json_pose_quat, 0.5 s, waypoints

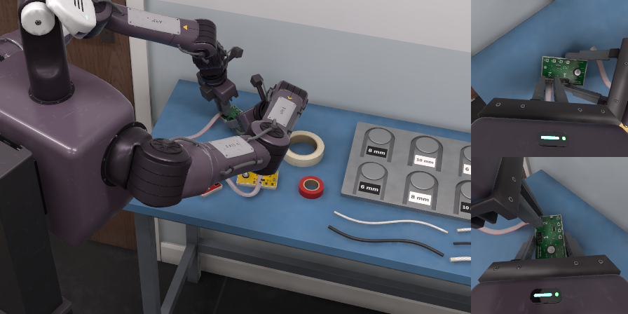R 672 2 18, 21 72 -67, 96 -27 1, 59. L 663 49 38, 25 -7 -97, -27 -96 0, 16. Base. Camera -666 -878 1398, 60 40 -69, 57 -82 2
{"right": {"position": [0.672, 0.002, 0.018], "rotation": [0.244, -0.727, -0.553, -0.327], "gripper": 0.059}, "left": {"position": [0.663, 0.049, 0.038], "rotation": [0.017, 0.982, -0.136, 0.129], "gripper": 0.016}, "base": [0.000, 0.000, 0.000]}

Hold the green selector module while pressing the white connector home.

{"right": {"position": [0.671, 0.002, 0.015], "rotation": [0.244, -0.727, -0.553, -0.326], "gripper": 0.040}, "left": {"position": [0.663, 0.050, 0.026], "rotation": [0.017, 0.982, -0.136, 0.126], "gripper": 0.000}}
